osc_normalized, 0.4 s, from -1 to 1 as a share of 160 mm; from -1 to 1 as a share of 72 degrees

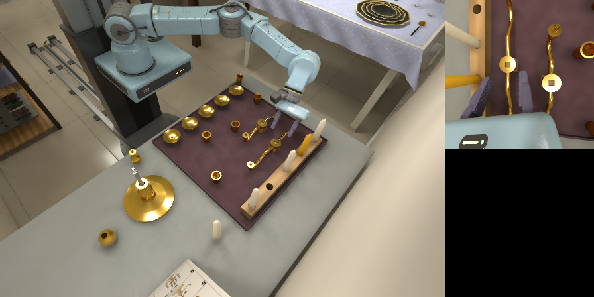R 717 105 90, 12 -64 -76, -98 -18 0, 48. Camera 942 -390 684, -39 42 -82, 72 70 2

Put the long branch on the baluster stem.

[0.031, -0.069, -0.096, 0.000, 0.000, 0.000, -0.32]
